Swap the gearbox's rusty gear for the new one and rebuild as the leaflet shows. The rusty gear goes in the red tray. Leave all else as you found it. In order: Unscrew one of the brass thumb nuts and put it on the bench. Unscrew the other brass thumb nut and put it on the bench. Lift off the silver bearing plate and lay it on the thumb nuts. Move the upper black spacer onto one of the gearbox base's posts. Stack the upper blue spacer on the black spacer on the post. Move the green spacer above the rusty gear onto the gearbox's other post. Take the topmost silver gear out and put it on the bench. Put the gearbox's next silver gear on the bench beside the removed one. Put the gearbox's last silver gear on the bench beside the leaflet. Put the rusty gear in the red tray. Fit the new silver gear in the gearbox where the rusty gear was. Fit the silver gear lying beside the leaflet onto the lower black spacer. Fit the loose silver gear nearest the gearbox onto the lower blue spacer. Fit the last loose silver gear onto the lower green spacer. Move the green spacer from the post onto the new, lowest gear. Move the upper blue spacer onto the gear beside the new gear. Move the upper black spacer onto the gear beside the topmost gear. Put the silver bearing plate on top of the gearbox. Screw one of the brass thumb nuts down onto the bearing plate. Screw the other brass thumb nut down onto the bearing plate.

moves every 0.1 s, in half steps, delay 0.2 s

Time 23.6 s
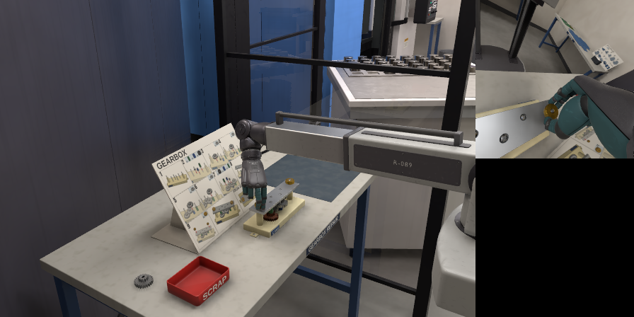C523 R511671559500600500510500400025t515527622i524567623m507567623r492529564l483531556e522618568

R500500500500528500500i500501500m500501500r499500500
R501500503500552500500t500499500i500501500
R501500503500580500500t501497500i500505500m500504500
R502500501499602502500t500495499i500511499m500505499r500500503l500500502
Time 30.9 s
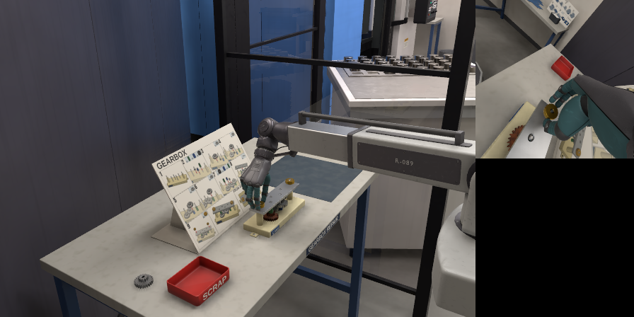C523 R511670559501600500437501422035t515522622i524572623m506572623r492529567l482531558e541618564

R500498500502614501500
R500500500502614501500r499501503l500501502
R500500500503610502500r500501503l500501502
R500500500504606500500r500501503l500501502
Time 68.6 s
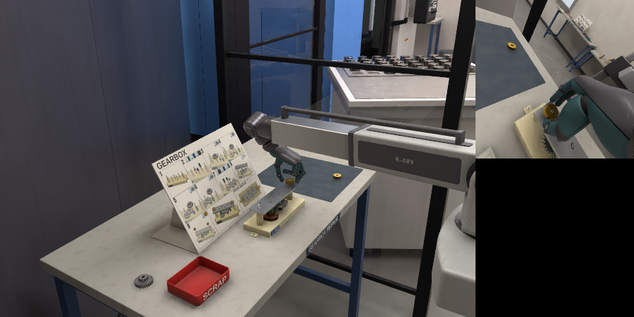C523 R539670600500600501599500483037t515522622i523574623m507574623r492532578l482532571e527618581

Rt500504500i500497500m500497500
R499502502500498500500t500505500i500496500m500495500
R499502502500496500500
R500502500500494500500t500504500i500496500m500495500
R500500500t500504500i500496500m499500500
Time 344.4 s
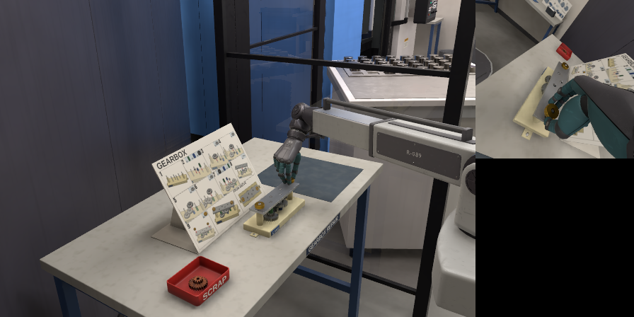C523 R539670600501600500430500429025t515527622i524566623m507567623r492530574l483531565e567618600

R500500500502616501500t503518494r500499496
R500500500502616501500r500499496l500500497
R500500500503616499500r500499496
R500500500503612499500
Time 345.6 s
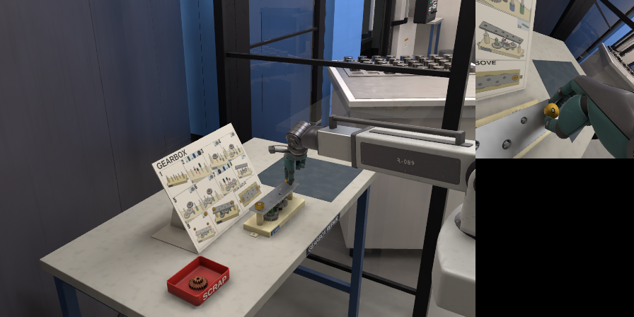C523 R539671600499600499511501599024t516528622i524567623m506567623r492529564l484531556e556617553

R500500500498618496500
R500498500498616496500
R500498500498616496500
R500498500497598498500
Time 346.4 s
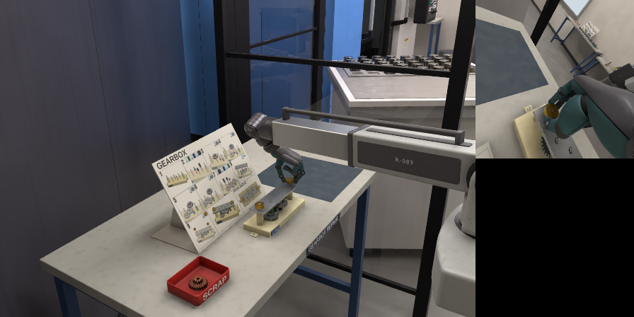C523 R539671600500600501599500489024t516527622i524566623m506566623r492529564l484531556e528618580

hold
Rt500513496i499492498m500495498r500500499
R500498500500496500500t500504499i500498499m500498499
Rt500499500i500501500m500501500r499500500l499500500
R500496500500492500500r499500500l499500500
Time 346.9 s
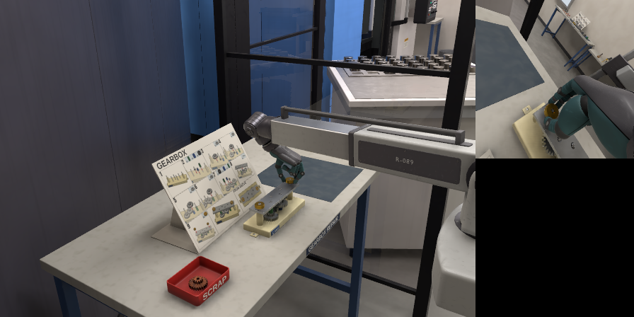C523 R539671600500600500598500482025t515527622i524566623m506567623r492529564l484531556e527618582

R500496500500472500500t500499500i500501500m500501500r500500499l501500500
R500498500500448500500m500501500r501500500l501500500
R500500500500418500500t500497500i500503500m500503500
R500502500500396500500t499495500i499506500m500505500r500500503l500500505
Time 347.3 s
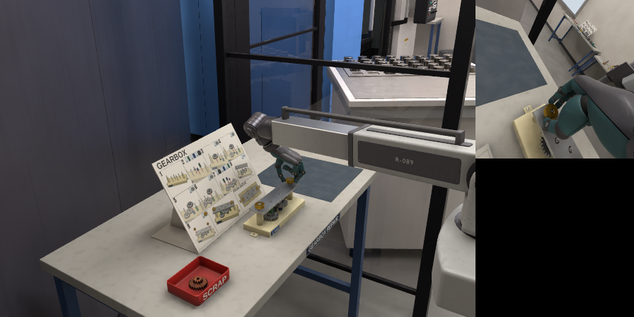C523 R540670600500600500600500497029t516524622i524568623m506568623r492529564l483531556e528618579

R500500500502386501500t499497500r499499506
R500500500502384501500i500503500r499501509l499500506
R500500500502382501500l499501509
R500500500502382501500t500501500r499503507l499501507
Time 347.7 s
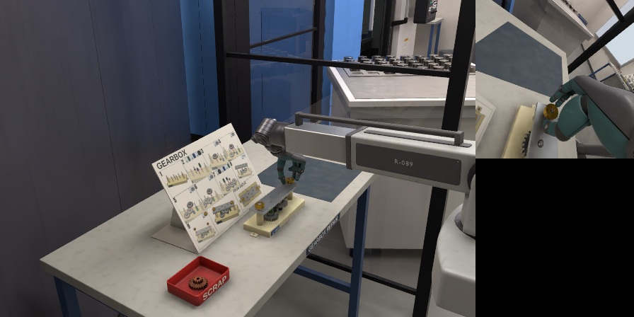C523 R539670600500600499575501566038t515521622i524574623m506573623r492528569l483531560e536617563

R500500500501382503500l500501506
R500500500501384503500
R502498501502388504500
R501498503502392504500l500500502
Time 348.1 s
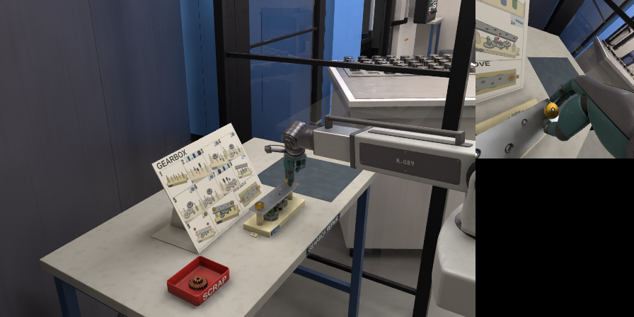C523 R539671599501600498499502600037t515522622i524574623m506573623r491531577l482532568e556617553

R501498503501394503500
R501498503501394503500
R500498504500392504500
R498498503498388503500
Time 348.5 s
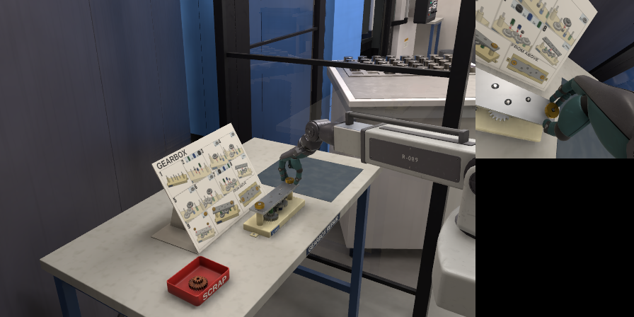C523 R540670599502600500428501570037t515522622i524574623m506573623r491532578l482532570e572617560

R498498503498384503500
R498500503498382503500
R498500503497382501500
R499500502497382501500
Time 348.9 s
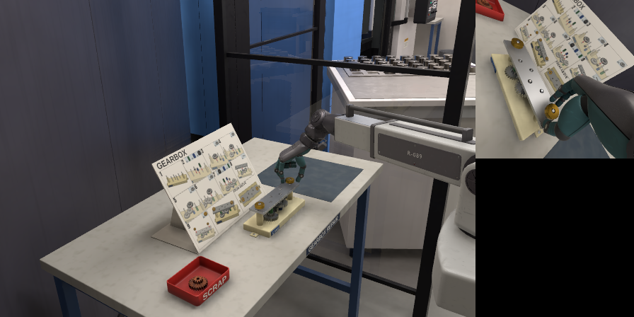C523 R540670599501600501400501495037t515522622i524574623m506573623r491532578l482532570e577617579

R499500502497384501500
R499500502497384498500
R498498503497400498500
R498498503497426498500
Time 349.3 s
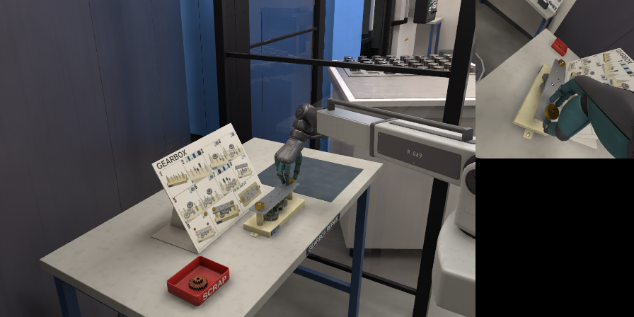C523 R540670599499600501438501421037t515522622i524574623m506573623r491532578l482532570e567618599

R497500501498456499500
hold
hold
Rt500501500i499499500
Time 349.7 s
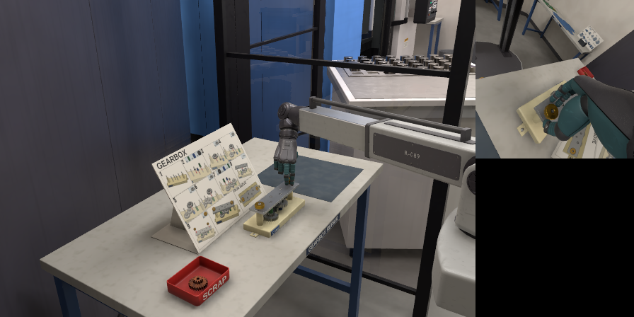C523 R540670600499600500480500402037t515522622i524574623m506573623r491532578l482532570e554618606

Rt500504500i499495500m500496500
R500500500500502500500t500505500i500494500m500495500
R500500500500504500500t500505500i500494500m500495500
R500498500500504500500t500502500i500494500m500495500
R500500500500504500500t500499500i500494500m500495500
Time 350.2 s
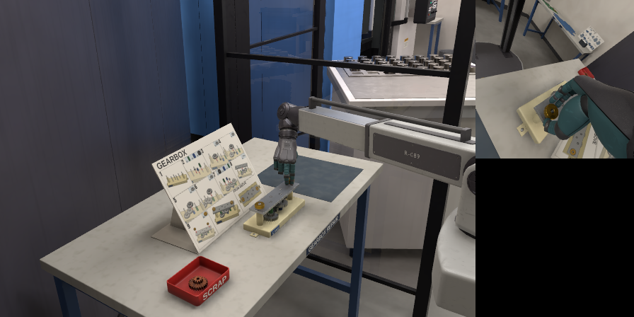C523 R540670600500600500480500402031t515525622i523570623m506570623r491532578l482532570e553618606

R500500500500508500500t500502500i500498500m500499500
R499500502500528500500t501510497i499496499m500497498r500499498
R499500502500552500500t502518495i499493499m500495498r500499496l501499497
R502500501500580500500t503520493i498490497m500491496l502499496
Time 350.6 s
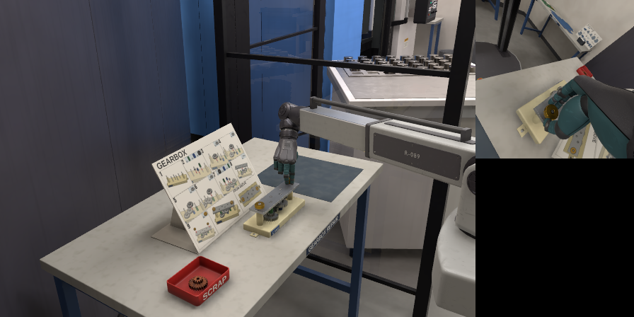C523 R540670599500600500476500403027t515524623i524566623m506567623r491532578l482532570e554618605

R500500500500602500500r500499496
R500500500500614500500t503519494i498488497m499490496r500499496l502500496
R500500500500616500500m499490497r500499496l501499496
R500500500502618501500r500499496l501499496
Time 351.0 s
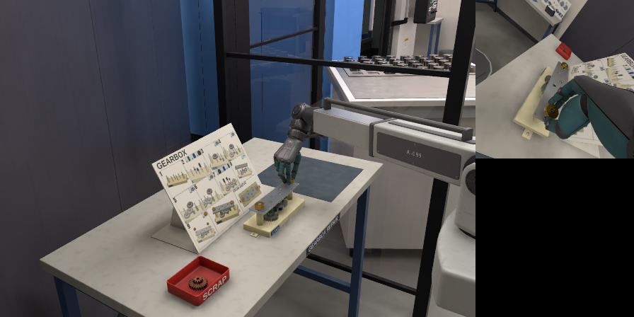C523 R540670600500600500429500430024t514527622i524566623m506567622r491531575l483531566e567618599

R500500500502616501500r500499496l501499496
R500500500502616501500r500499496
R500500500503614499500r500499496
R500500500503612499500r500499496l500501499
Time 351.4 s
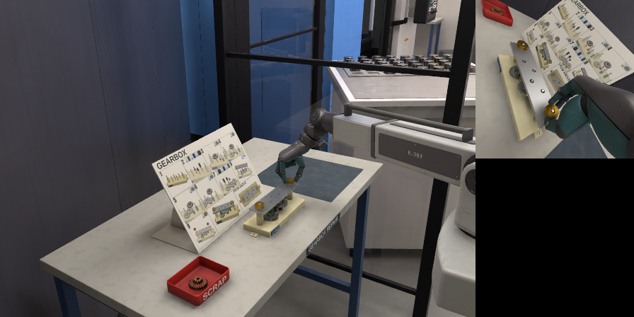C523 R539670599501600499400501507024t515527622i524566623m506567623r491529571l484530561e578617579

R500500500503608499500
R500502500501606498500r500500496l500501499
R500502500501606498500
R500500500502608497500
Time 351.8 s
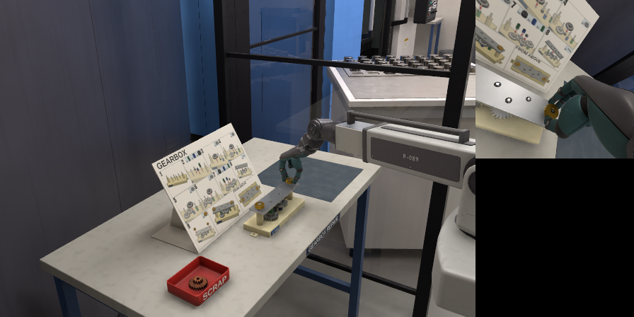C523 R539670600500600499437501578024t515528622i524567623m506567623r492528567l484530558e573617560

R500502500502612497500
R500502500500616496500t502518494i498487497r500500497
R500500500500618496500
R500500500500618496500
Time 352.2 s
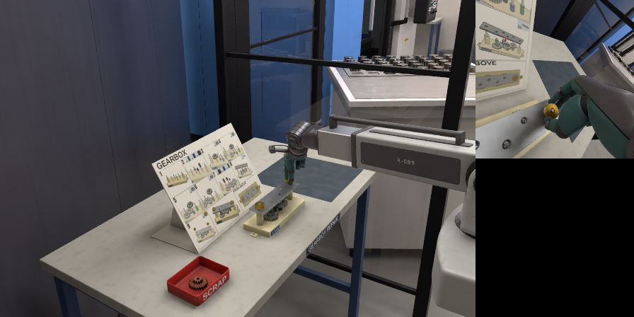C523 R539670600499600499511501599024t515528622i524567623m506567623r492528566l483531557e556617553

R500500500499616497500
R500500500497616498500
R500500500497616498500
R500500500498600496500
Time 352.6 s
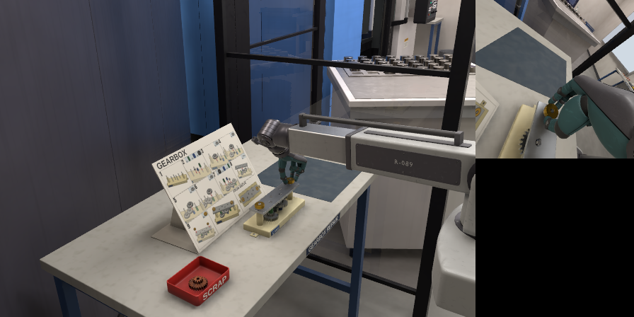C523 R539670600499600501582501557024t516527622i524566623m506566623r492528565l483531557e536618562

R500500500497572498500
R500500500498542499500
hold
Rt500519494r500501498
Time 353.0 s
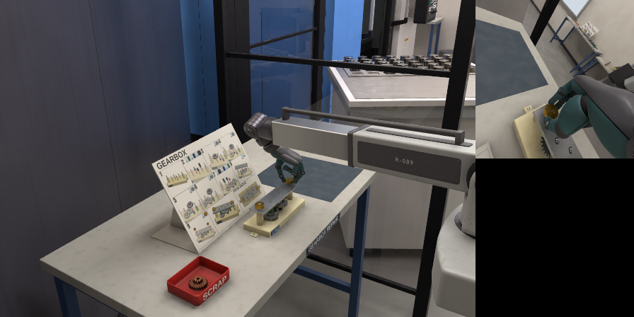C523 R539670600500600500599500489024t516527622i524566623m506566623r492528565l483531557e528618580

hold
Rt500518494i498489497m500492497
Rt500509498i499495499m500496499r500500499l500500501
R500500500500498500500t501500500i500501500m500501500r500499500l500500499
R500500500500496500500l501500500
R500500500500494500500t500499500i500501500m500501500l501500500
